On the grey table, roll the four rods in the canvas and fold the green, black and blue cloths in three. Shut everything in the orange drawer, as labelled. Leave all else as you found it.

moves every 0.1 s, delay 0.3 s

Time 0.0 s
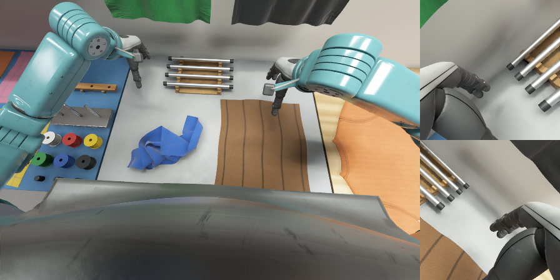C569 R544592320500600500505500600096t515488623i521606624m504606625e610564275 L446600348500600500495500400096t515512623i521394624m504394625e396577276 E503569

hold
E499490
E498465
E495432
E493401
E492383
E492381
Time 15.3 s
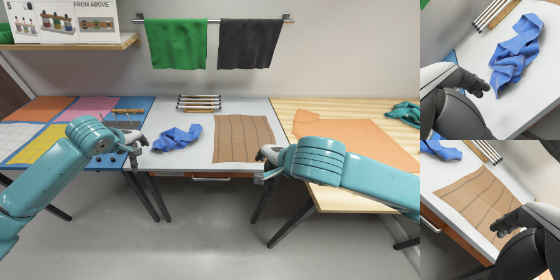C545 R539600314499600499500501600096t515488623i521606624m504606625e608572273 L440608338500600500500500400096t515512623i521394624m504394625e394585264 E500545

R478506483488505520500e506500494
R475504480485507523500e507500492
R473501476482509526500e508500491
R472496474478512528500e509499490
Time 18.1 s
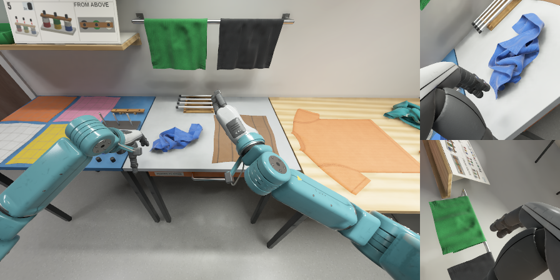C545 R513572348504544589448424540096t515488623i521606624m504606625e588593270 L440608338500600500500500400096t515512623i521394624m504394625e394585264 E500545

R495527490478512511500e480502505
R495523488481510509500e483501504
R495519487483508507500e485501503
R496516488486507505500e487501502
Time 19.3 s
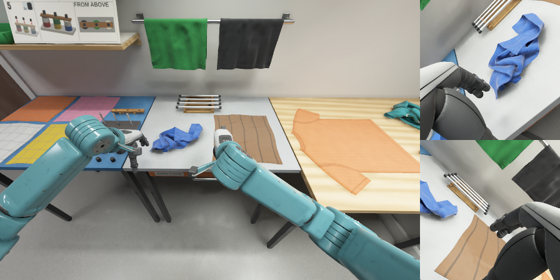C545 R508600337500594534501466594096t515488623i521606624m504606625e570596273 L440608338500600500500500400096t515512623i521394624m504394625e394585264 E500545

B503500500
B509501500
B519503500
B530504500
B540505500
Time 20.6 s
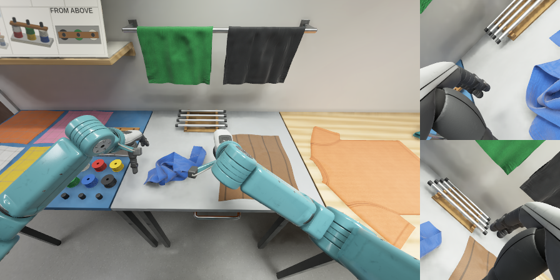C545 R508600337500594534501466594096t515488623i521606624m504606625e570596270 L440608338500600500500500400096t515512623i521394624m504394625e394585260 E500545

B551506500
B544505500
B536505500
B526504500
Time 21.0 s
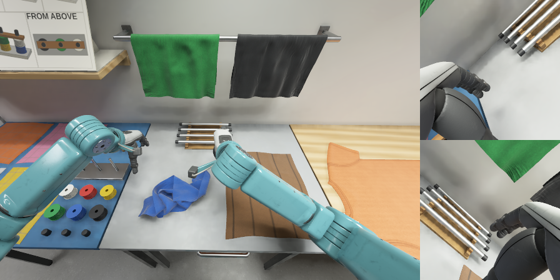C545 R508600337500594534501466594096t515488623i521606624m504606625e570596270 L440608338500600500500500400096t515512623i521394624m504394625e394585260 E500545

B515502500
hold
hold
hold
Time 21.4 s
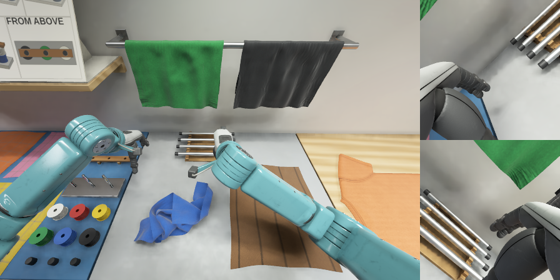C545 R508600337500594534501466594096t515488623i521606624m504606625e570596272 L440608338500600500500500400096t515512623i521394624m504394625e394585262 E500545

hold
hold
hold
Rm500499500
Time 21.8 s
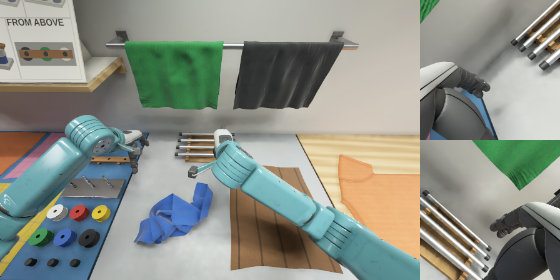C545 R508600337500594534501466594096t515488623i521606624m504606625e570596274 L440608338500600500500500400096t515512623i521394624m504394625e394585264 E500545

R498502502t500506501i500494501m500494500
R497504504t500511501i500489501m500488500
R496505504t500512501i500488501m500488500
R496505504t500513500i500488500m500488500
R495505504t500512500i500489500m500488500
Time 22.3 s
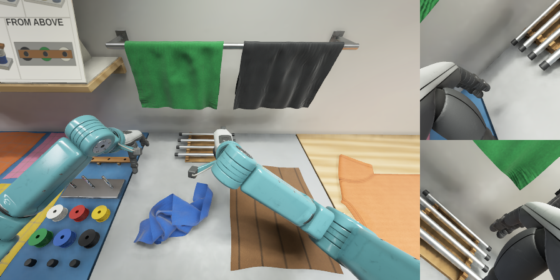C545 R508601337500594534501466594096t515489623i521604625m504605625e569596273 L440608338500600500500500400096t515512623i521394624m504394625e394585264 E500545

R495504504t500512500i500489500m500488500
R496504504t500513500i500489500m500488500
R497505505t500511500i500489500m500488500
R496505505t500510500i500488500m500488500
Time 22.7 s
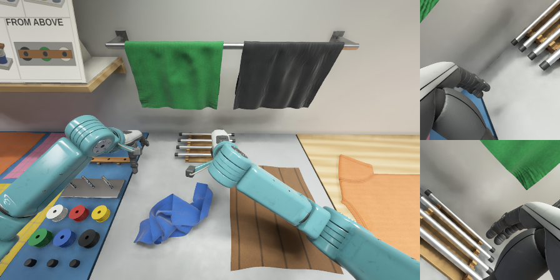C545 R506603339500594534501466594068t515505624i521588626m504589625e568596274 L440608338500600500500500400096t515512623i521394624m504394625e394585264 E500545

R496505504t500509500i500493500m500493500
R496504504t500504500i500494500m500495500
R496505504t500503500i500496500m500496500
R496505504t500500499i500498500m500499500
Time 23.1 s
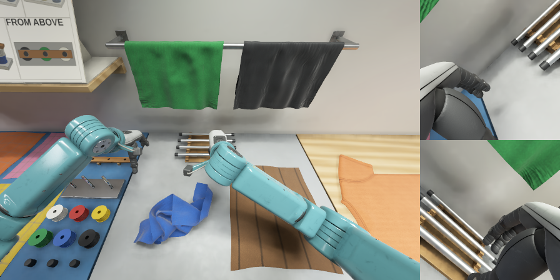C545 R505605341500594534501466594040t515519624i521574626m504574625e566596274 L440608338500600500500500400096t515512623i521394624m504394625e394585264 E500545

R496505504t500506499i500495499m500498499
R496504504t500502500i500499500m500499500
R496504505t500504499i500497499m500498499
R496505505t501510498i500494498m500496499
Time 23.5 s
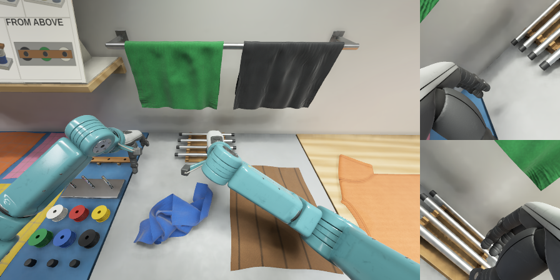C545 R503607343501594534501466594029t515524624i521568626m504568625e565596274 L440608338500600500500500400096t515512623i521394624m504394625e394585264 E500545

R496505504t500499500i500502500m500501500
R496505504m500501501
R496505504m500502501
R496505504
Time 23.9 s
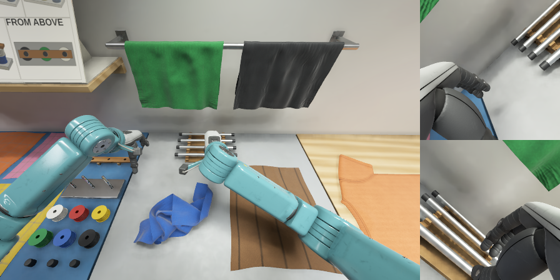C545 R501609345501594534501466594020t516530623i521564624m504566624e563596274 L440608338500600500500500400096t515512623i521394624m504394625e394585264 E500545

R496504504t500499501
R496504505
R496505505
R496505504
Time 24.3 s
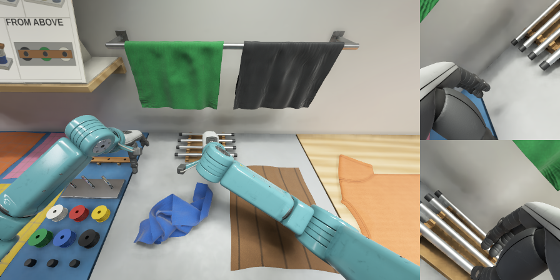C545 R499611347501594534501466594026t515527624i521567625m504567625e562596274 L440608338500600500500500400096t515512623i521394624m504394625e394585264 E500545

R496505504
R496505504
R496504504
hold
